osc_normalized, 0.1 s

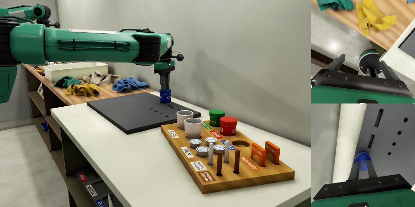R 733 -308 95, 1 -1 -100, -100 -10 -1, 24. L 514 289 241, 0 0 -100, 0 -100 0, 110. Base. Camera -271 -1045 378, 75 60 -28, 62 -79 -2

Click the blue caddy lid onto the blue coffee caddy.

[0.000, -0.005, 0.053, 0.000, 0.000, 0.000, 0.56, 0.004, -0.001, -0.002, 0.000, 0.000, 0.000, -1.00, 0.000, 0.000, 0.000]
